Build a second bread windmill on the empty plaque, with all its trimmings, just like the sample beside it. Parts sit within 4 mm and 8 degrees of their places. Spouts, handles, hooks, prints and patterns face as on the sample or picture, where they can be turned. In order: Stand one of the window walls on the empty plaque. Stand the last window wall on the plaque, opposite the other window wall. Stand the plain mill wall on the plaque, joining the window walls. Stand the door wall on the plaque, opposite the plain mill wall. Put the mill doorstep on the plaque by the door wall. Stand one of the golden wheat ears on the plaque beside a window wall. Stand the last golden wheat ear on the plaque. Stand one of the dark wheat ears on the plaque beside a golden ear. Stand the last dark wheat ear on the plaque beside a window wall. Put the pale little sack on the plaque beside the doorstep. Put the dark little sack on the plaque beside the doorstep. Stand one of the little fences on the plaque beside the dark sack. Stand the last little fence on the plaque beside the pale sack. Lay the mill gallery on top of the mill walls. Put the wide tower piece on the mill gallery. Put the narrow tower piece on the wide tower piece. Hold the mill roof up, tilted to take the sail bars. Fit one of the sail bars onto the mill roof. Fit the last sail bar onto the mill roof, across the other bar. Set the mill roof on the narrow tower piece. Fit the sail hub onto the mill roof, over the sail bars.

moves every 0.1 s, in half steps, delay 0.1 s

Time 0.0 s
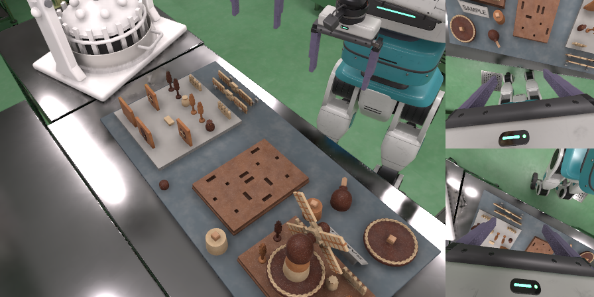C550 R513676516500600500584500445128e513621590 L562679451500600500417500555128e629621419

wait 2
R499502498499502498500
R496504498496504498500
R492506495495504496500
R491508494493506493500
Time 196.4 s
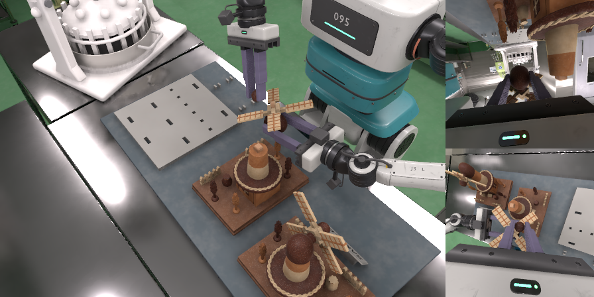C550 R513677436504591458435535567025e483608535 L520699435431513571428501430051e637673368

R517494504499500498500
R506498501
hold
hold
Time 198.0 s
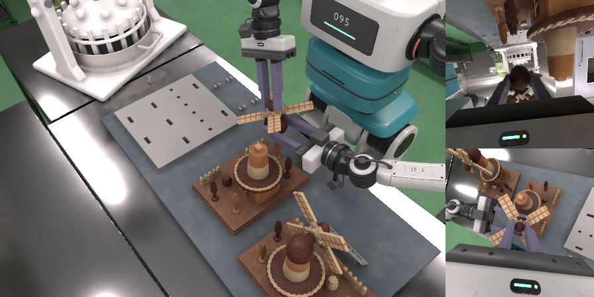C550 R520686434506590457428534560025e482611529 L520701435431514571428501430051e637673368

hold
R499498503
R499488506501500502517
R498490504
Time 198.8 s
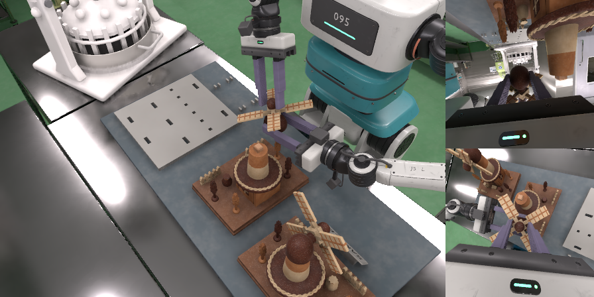C550 R519685435506590457427533560042e482610529 L520699435431513571428501430051e637673368

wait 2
R499488506 L495492496495500496500
R499474513 L491486489489502490500
R496456527506500501500 L489482486482504483500
R494442542513500501500 L489482483476504477500
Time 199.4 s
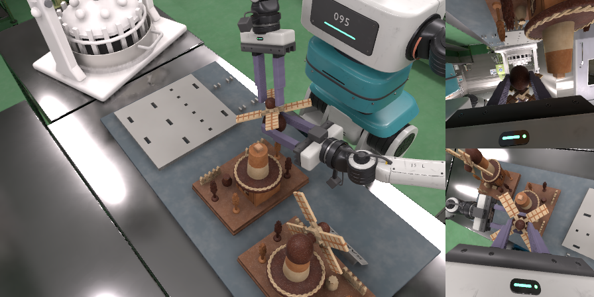C550 R519681437506591458428533561042e483609533 L519698434433521571427501431051e634665366

R493440559523500502500 L488482482475502476500
R493452578531500504500e522474519 L487482480472502475500
R494470590534500504500 L489482479472504475500
R494484597534500504500 L490480478473504477500
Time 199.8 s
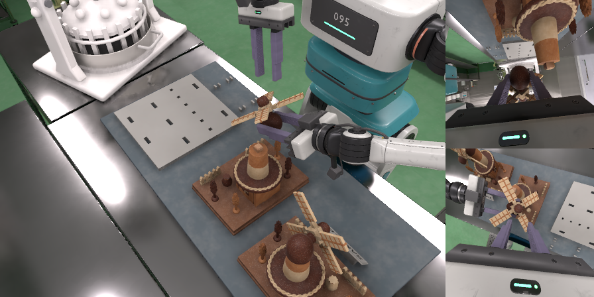C550 R517669451503597475427520565042e486605538 L516694430441548566426500433051e626648365

R493490595534500504500 L489480476473502477500e455422512
R493492585531500504500 L489480476472502475500
R495494563521500503500 L489480476471502478500
R496494538511500502500 L489480476471504478500
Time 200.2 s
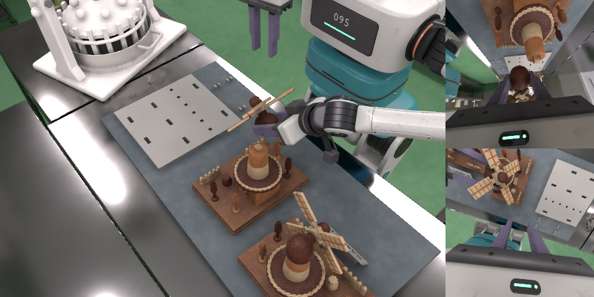C550 R516667470501600497427503568042e488604543 L514690425454571554424501435051e615632368

R499496517 L488480474471504478500
L485482474471504478500
L486488471471504478500
R500500500 L486494471471504478500
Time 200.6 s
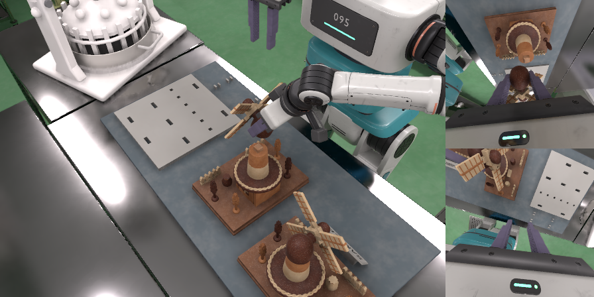C550 R516666474500600500427500568042e488604543 L511687419470588538422500438051e602620375

L490508473473502480500
L493522478474502481500e447472539
L497532488482502488500
L500530496492502495500
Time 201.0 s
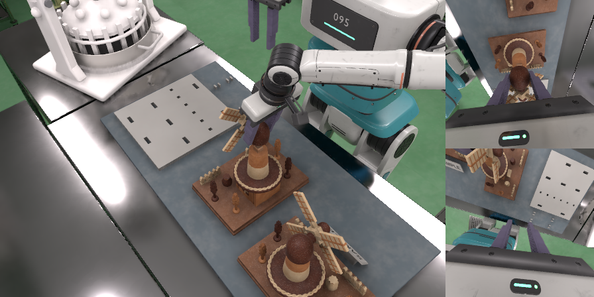C550 R516666474500600500427500568042e488604543 L509690414486597519420500439051e591615383

L502518499
hold
hold
hold
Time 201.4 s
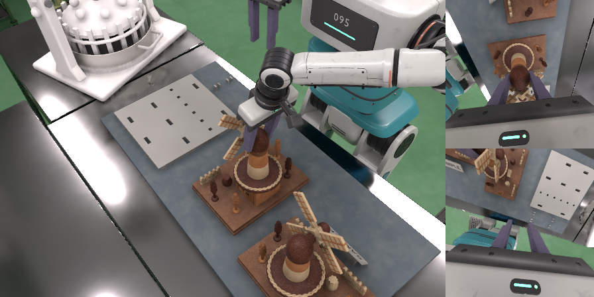C550 R516666474500600500427500568042e488604543 L509694413486598517420500440051e590615383

hold
L501504502499500498500
L503510501
L502514499499500498500
L500516500
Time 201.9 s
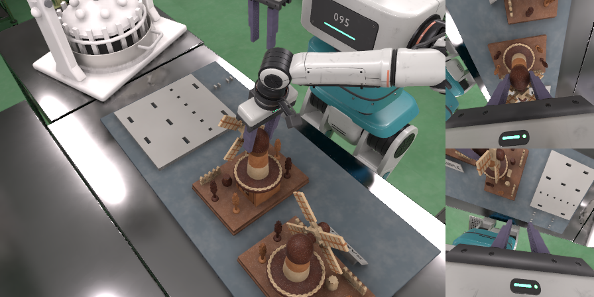C550 R516666474500600500427500568042e488604543 L509695413488598517420500440051e589616383

L499520503
L499518503
L499510503
hold
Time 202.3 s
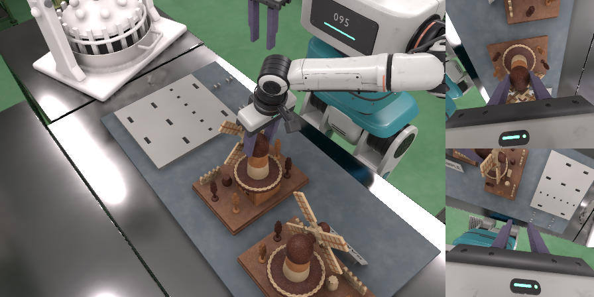C550 R516666474500600500427500568042e488604543 L509699414488598516420500440051e588617383

hold
L500498500
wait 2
R500500500
L500500500500500500517
L500502500
hold
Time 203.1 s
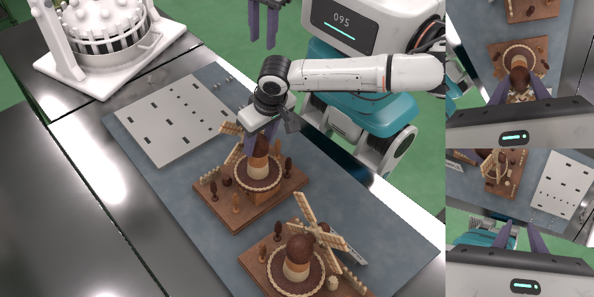C550 R516666474500600500427500568042e488604543 L509699414488598516420500440051e588617383

L500504500
L500502500
hold
hold
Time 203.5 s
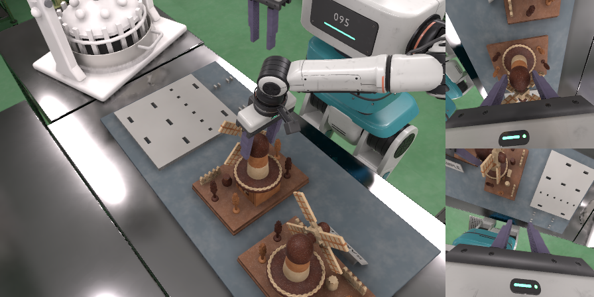C550 R516666474500600500427500568042e488604543 L509700414488598516420500440068e588617383

L502486499
L504470495
L506450491
L509430487
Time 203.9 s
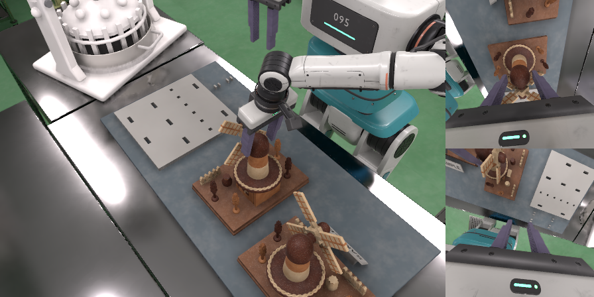C550 R516666474500600500427500568042e488604543 L510693413488598516420500440068e590616383

L516418480
L524418470e534472504
L536436456
L544458446
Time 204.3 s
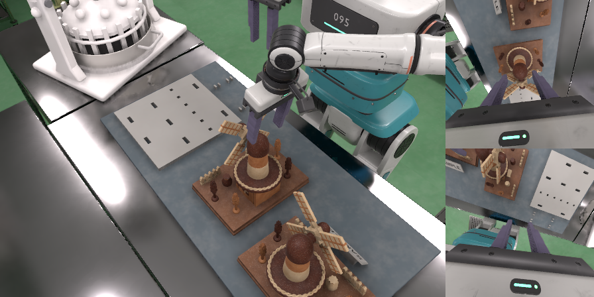C550 R516666474500600500427500568042e488604543 L515677406488598516420500440068e598611383

L536474456
L520482473
L508492490
hold
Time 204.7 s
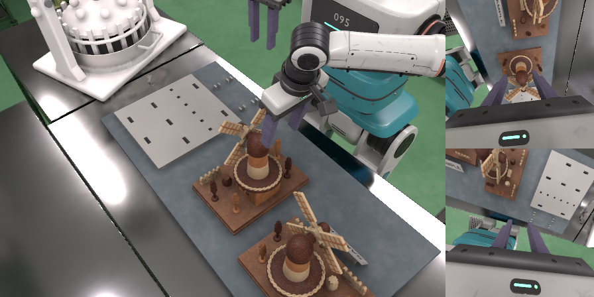C550 R516666474500600500427500568042e488604543 L521672399488598517420500440068e604611381

hold
hold
hold
L500500500
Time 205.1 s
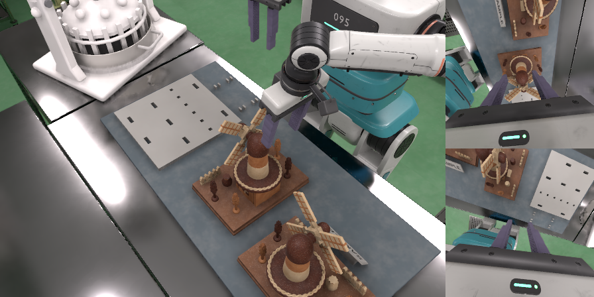C550 R516666474500600500427500568042e488604543 L521673399488598516420500440068e604611381

hold
hold
hold
hold
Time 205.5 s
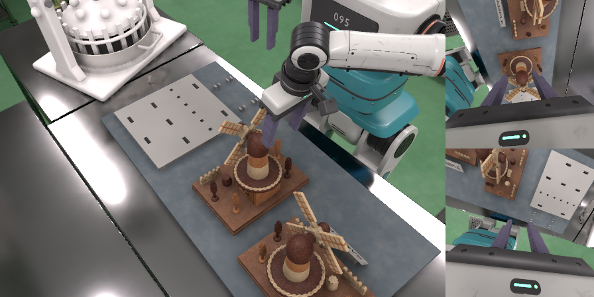C550 R516666474500600500427500568042e488604543 L521673399488598516420500440068e604611381

done
